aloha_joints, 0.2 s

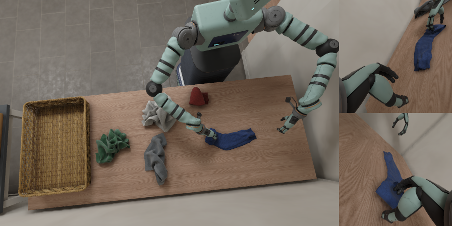R joints 58 58 -58 90 92 -40 -3, 579 -171 20, 11 13 -99, 64 75 17, 54, tips 12 6 104, 18 73 105, 3 73 105. L joints 84 66 -74 87 104 -55 21, 618 214 141, -1 0 -100, -82 57 0, 45, tips 12 -10 105, 18 -68 105, 3 -68 105. Torso joints 213. Base. Camera 620 -420 1186, -19 3 -98, 22 98 -1
[1.466, 1.149, -1.284, 1.524, 1.814, -0.957, 0.362, 0.56, 0.012, -0.010, 0.105, 0.018, -0.068, 0.105, 0.003, -0.068, 0.105, 1.011, 1.011, -1.021, 1.575, 1.610, -0.693, -0.047, 0.66, 0.012, 0.006, 0.104, 0.018, 0.073, 0.105, 0.003, 0.073, 0.105, 0.213, 0.000, 0.000, 0.000]

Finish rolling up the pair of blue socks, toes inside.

[1.466, 1.149, -1.284, 1.524, 1.815, -0.957, 0.361, 0.56, 0.012, -0.010, 0.105, 0.018, -0.068, 0.105, 0.003, -0.068, 0.105, 1.013, 1.005, -1.022, 1.569, 1.608, -0.693, -0.047, 0.59, 0.013, 0.010, 0.104, 0.018, 0.070, 0.105, 0.003, 0.071, 0.105, 0.213, 0.000, 0.000, 0.000]
